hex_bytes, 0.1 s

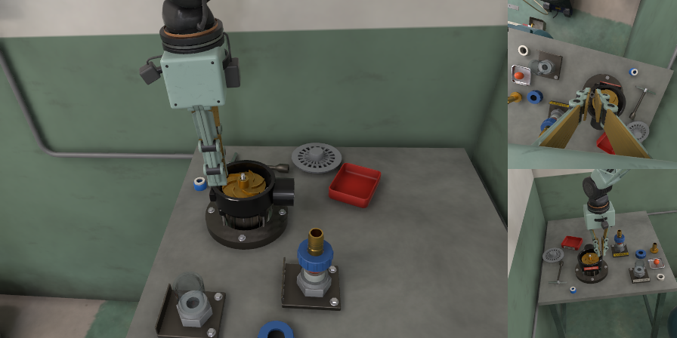R -95 453 584, 2 100 1, 0 -1 100, 12. Camera 1426, -4 61 79, 100 6 0

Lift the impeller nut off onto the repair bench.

88871D87A7F5809974FFF
